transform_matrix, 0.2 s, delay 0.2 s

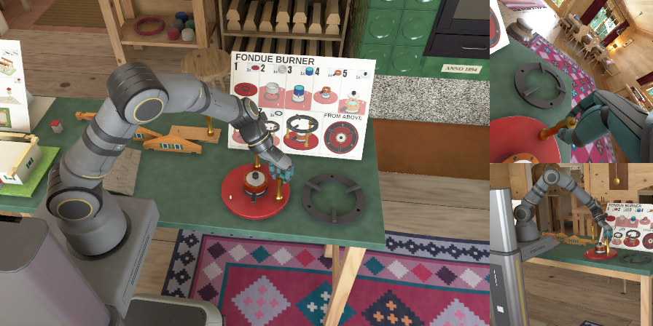R 295 -394 109, 0 0 -100, -43 -90 0, 9, tips 12 23 104, 13 52 105, 5 37 57. Base. Camera -402 -422 936, 66 12 -74, 14 -99 -3
matrix: 0.903 -0.429 0.000 0.295 -0.429 -0.903 0.000 -0.394 0.000 0.000 -1.000 0.109; gripper: 0.009; thumb: 0.012 0.023 0.104; index: 0.013 0.052 0.105; middle: 0.005 0.037 0.057
base: 0.000 0.000 0.000

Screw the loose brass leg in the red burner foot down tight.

matrix: 0.056 -0.998 -0.003 0.295 -0.998 -0.056 0.001 -0.392 -0.002 0.003 -1.000 0.109; gripper: 0.000; thumb: 0.014 0.035 0.101; index: 0.014 0.042 0.101; middle: 0.005 0.036 0.055
